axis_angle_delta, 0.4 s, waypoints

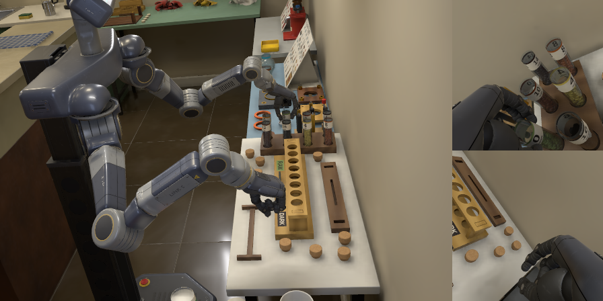R 512 -380 218, 0 0 -100, 91 40 0, 0, tips 17 47 121, 21 73 125, 5 33 83, -10 40 66, -21 39 59. L 581 333 120, 0 0 -100, -95 -32 0, 26, tips 15 -25 124, 24 -65 126, 6 -67 125, -10 -40 65, -21 -39 59. Base. Camera 553 -1297 929, -11 86 -50, 99 7 -11

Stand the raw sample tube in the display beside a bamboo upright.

right position: 0.0 0.0 0.0; gripper: 0.0; thumb: -0.2 0.0 -0.1; index: 0.0 0.0 0.0; middle: 0.0 0.0 0.0; ring: 0.0 0.0 0.0; little: 0.0 0.0 0.0
left position: 0.0 -0.5 8.0; rotation: 0.31 -0.95 -0.01 2.4; gripper: 1.0; thumb: 0.1 -0.9 -0.2; index: -0.1 0.5 -0.1; middle: 0.0 0.4 -0.2; ring: 0.0 0.0 -0.4; little: 0.1 -0.1 -0.4
base: 0.0 0.0 0.0
